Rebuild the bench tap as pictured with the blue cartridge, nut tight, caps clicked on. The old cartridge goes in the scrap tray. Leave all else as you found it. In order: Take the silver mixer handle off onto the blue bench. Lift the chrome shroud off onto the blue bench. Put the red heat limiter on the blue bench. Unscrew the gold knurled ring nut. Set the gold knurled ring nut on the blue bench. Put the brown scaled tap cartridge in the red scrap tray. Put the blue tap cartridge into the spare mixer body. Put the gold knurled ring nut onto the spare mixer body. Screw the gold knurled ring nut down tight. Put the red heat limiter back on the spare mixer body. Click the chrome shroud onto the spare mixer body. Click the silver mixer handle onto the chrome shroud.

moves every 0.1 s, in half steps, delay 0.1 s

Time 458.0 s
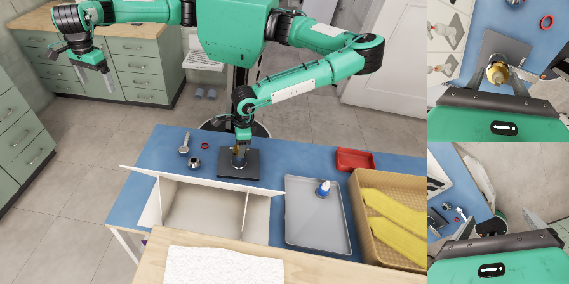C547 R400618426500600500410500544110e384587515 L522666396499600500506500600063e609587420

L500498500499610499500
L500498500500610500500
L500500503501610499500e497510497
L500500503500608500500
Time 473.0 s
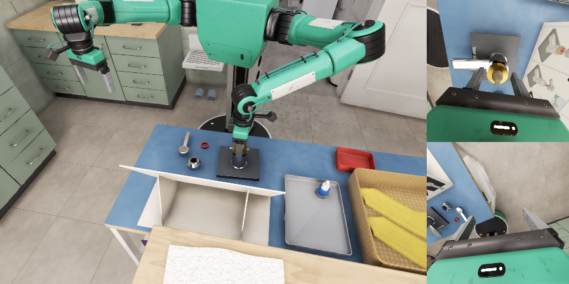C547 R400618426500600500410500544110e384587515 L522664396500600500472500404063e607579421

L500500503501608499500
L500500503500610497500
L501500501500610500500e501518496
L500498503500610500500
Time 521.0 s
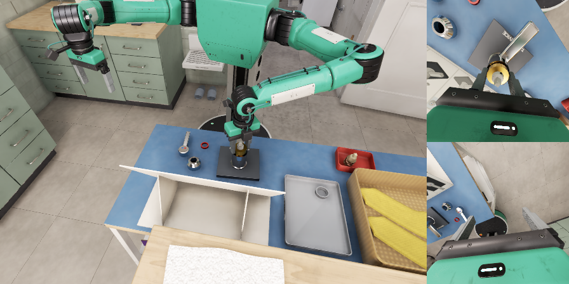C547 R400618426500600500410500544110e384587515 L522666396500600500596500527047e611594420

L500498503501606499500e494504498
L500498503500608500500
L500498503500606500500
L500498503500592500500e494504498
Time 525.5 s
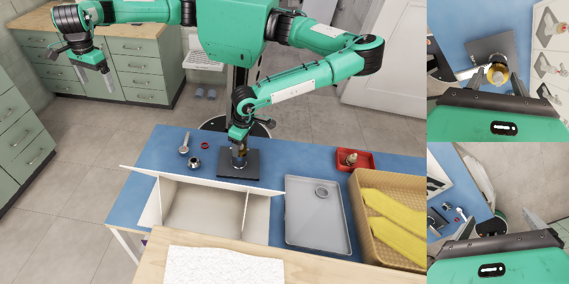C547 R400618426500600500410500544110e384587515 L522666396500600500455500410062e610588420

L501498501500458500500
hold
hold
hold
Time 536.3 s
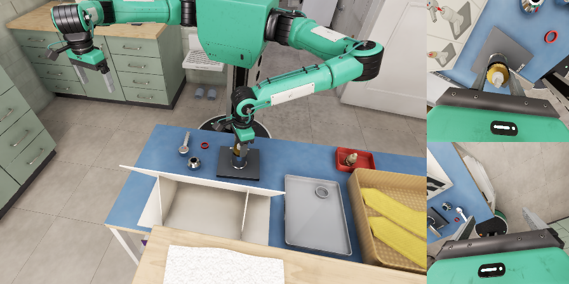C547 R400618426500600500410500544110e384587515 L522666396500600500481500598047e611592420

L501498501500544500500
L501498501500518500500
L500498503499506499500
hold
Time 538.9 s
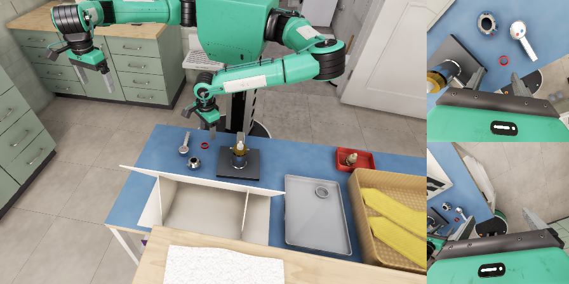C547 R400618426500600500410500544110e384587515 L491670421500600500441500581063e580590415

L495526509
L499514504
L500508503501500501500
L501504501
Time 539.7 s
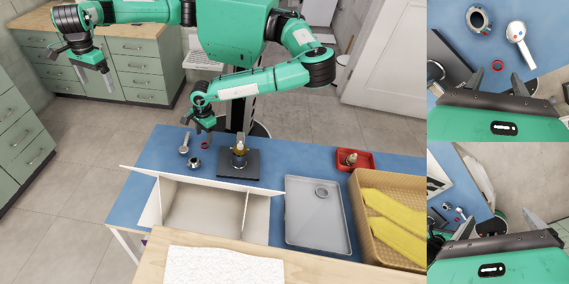C547 R400618426500600500410500544110e384587515 L488678423500600500437500578063e577594414

L501532501
L503544503
L503544503e489522498
L501532501
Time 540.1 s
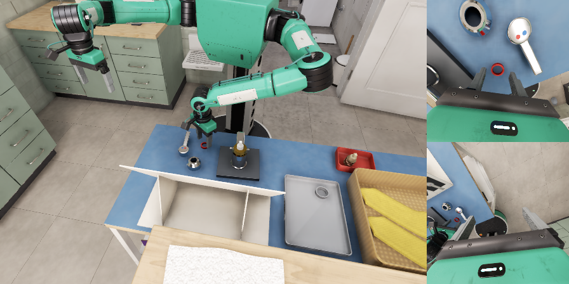C547 R400618426500600500410500544110e384587515 L488685423500600500437500577054e576598414

L501520501
hold
hold
hold
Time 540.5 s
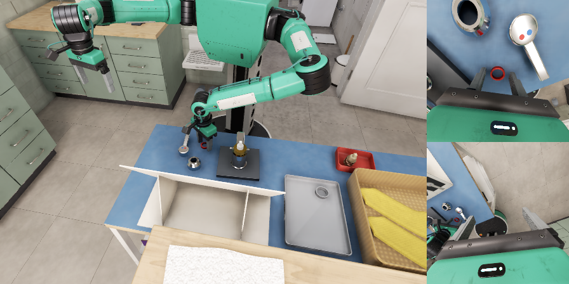C547 R400618426500600500410500544110e384586515 L488689423500600500437500577054e575600414

L501498501500500500464
hold
hold
hold
hold
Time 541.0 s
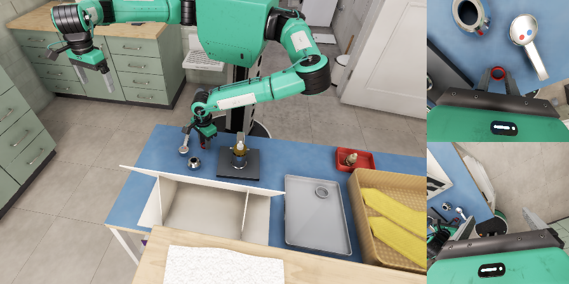C547 R400618426500600500410500544110e384586515 L488689423500600500437500577032e575600414

hold
L501482501
L504460498500498500500
L512432492499486501500
L525410484500474500500e533452505
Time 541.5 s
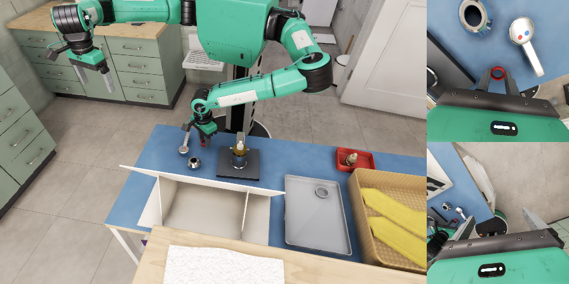C547 R400618426500600500410500544110e384586515 L489684423500600500436500576032e576598414

L535404475500466500500e542450507
L543406469500462500500e550454510
L549408463500460500500e556456512
L551410460500460500500
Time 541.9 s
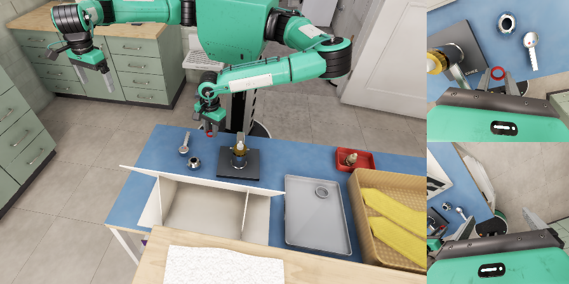C547 R400618426500600500410500544110e384586515 L496664417499600500418500558032e586588416

L558420455500460500500
L566434449500460497500
L576454444501462499500e562486518
L579476441500464500500e560498516
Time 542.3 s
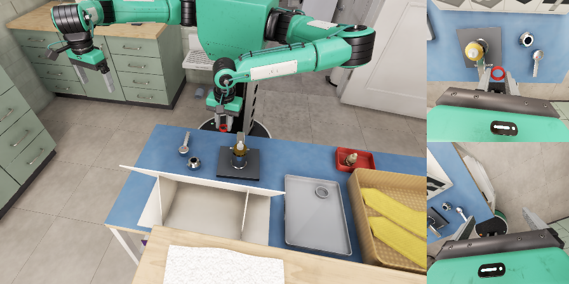C547 R400618426500600500410500544110e384587515 L509648406500600500405500531032e599581419

L565500454499472499500e546508511
L546518466499482499500e527512505
L523520483
L510516495500498500500
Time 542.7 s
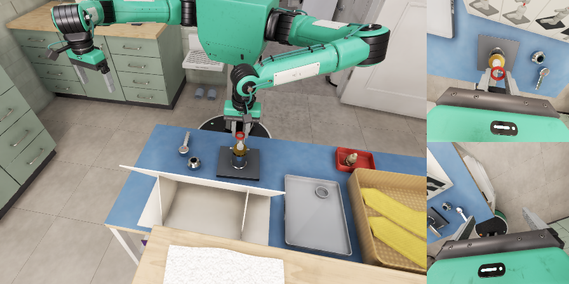C547 R400618426500600500410500544110e384587515 L522649397500600500401500513032e610581422

L501510501
L500504503
L500500503
hold
hold
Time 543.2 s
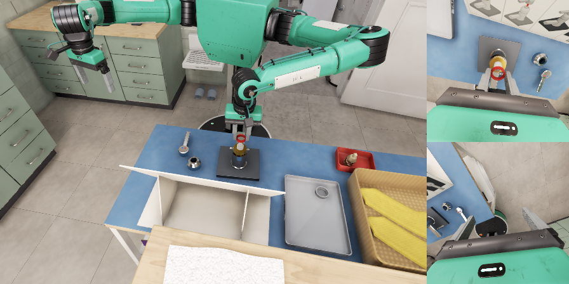C547 R400618426500600500410500544110e384587515 L522651396500600500401500513032e611583422

L500516503
L500534503
L501542501
L501538501
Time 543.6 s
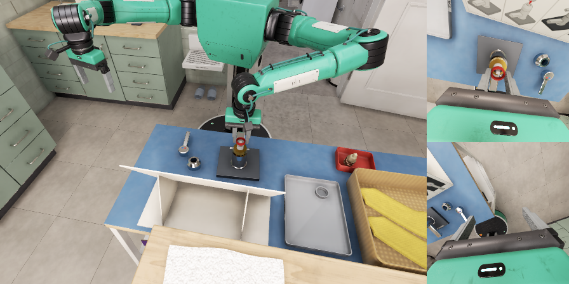C547 R400618426500600500410500544110e384587515 L522656397500600500401500513032e611584421

L500530503
L500520503
L500510503
hold
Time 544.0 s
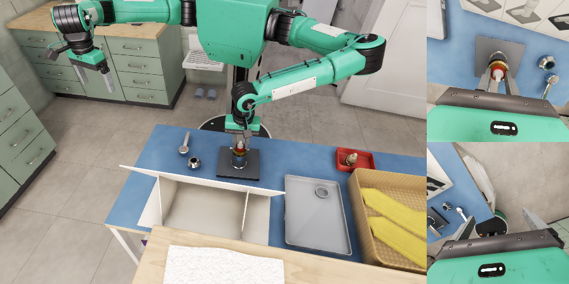C547 R400618426500600500410500544110e384587515 L522662396500600500401500513032e610588420

hold
L501500501500500500516
hold
hold
hold
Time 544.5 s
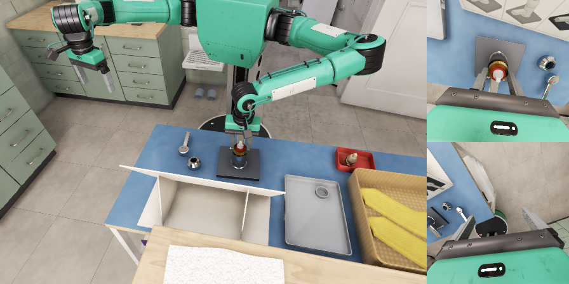C547 R400618426500600500410500544110e384587515 L522662396500600500401500513048e610588420

hold
hold
L499480501500500500525
L499462501e493480502
L497440503
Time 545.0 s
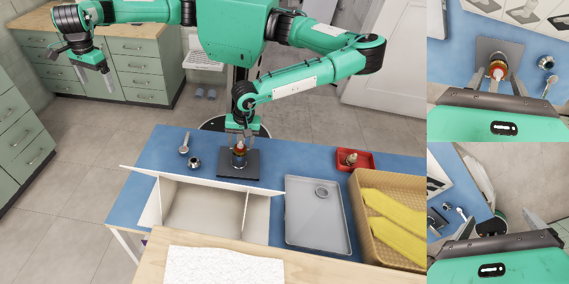C547 R400618426500600500410500544110e384587515 L522660396500600500401500513071e610587420

L492430503
L469444502
L442470502
L418500502e417494479
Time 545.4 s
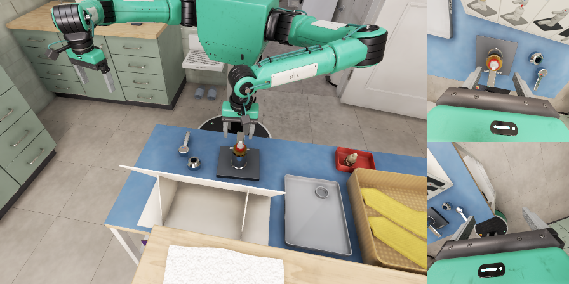C547 R400618426500600500410500544110e384587515 L517648397500600500401500513073e609582421

L408524504e404502479
L408542504
L412552502
L418562502
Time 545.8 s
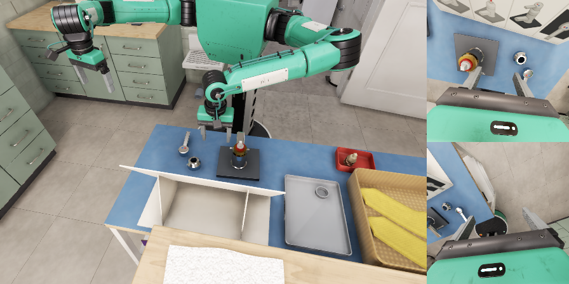C547 R400618426500600500410500544110e384587515 L498654397500600501401500513073e590582417

L425568503
L435572504497500500500e423536496
L445570502
L463556502
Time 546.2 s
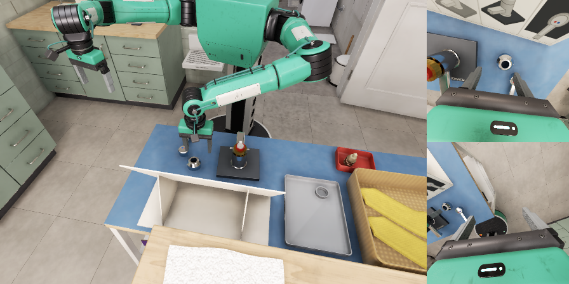C547 R400618426500600500410500544110e384587515 L482669397501600500401501513073e573590415

L483540501
L494524500
L500514500
L501506501
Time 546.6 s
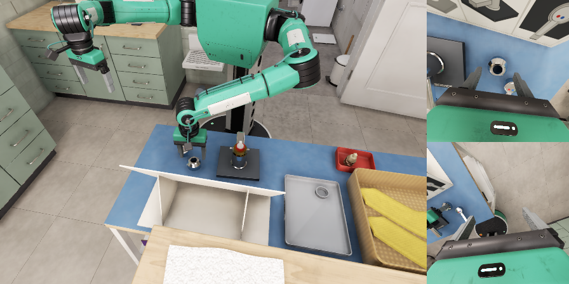C547 R400618426500600500410500544110e384587515 L478677397500600500401500513073e566595415

L501502501
hold
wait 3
L503498503
hold
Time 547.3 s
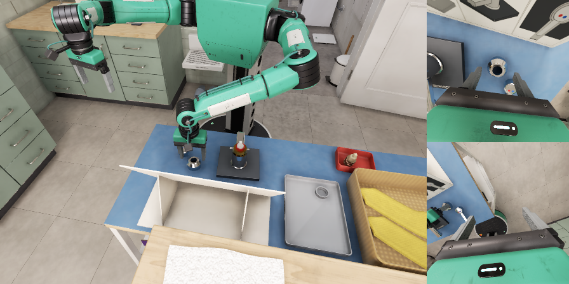C547 R400618426500600500410500544110e384587515 L478678397500600500401500513073e566596415

hold
L503498500
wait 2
L501514501
L504532501
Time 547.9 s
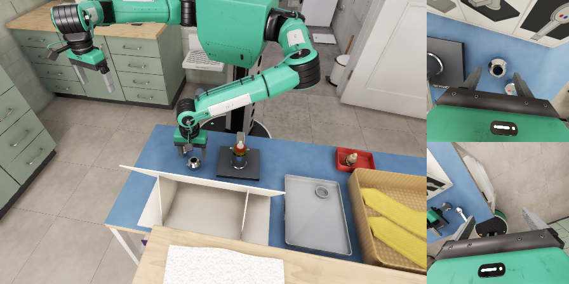C547 R400618426500600500410500544110e384587515 L478678397500600500401500513073e566596415

L504542501
L501542501e489522501
L500532503
L500518503
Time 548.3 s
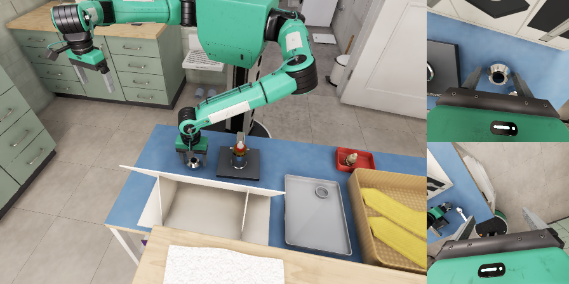C547 R400618426500600500410500544110e384587515 L479687397500600500401500513073e565600415

L501508501
hold
hold
hold
L501498501500500500467
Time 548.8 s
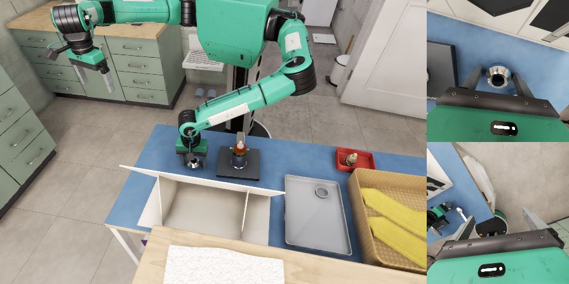C547 R400618426500600500410500544110e384587515 L479689397500600500401500513073e564602415

hold
hold
hold
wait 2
L509482502
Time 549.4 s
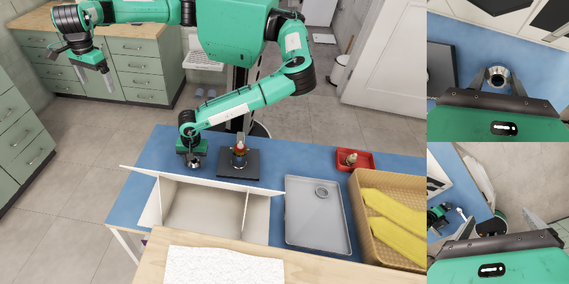C547 R400618426500600500410500544110e384587515 L479689397500600500401500513054e564602415

L514464502
L526436501
L537416501e543454500
L545402500e551446503
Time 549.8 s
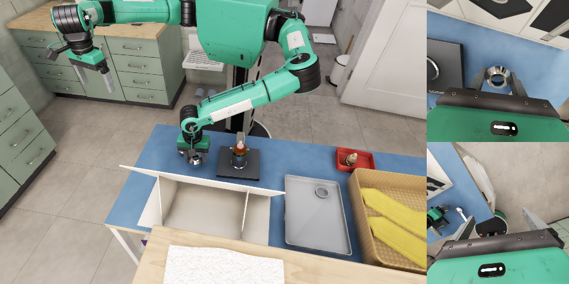C547 R400618426500600500410500544110e384587515 L481682397500600500401500513054e569598415

L551402500e554450505
L557404499e560456508
L564406500e563458510
L577418501e572466513
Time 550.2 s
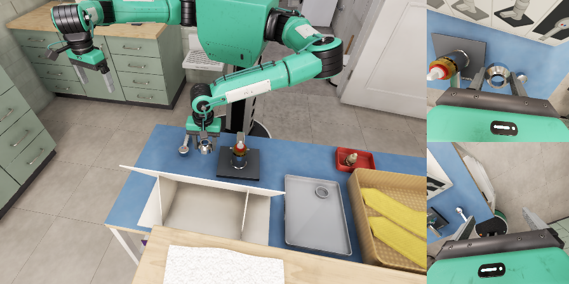C547 R400618426500600500410500544110e384587515 L492661397500600499401500513054e581586416

L588432500e585476516
L599458500e590488519
L599480500e586498520
L578502500e566508516
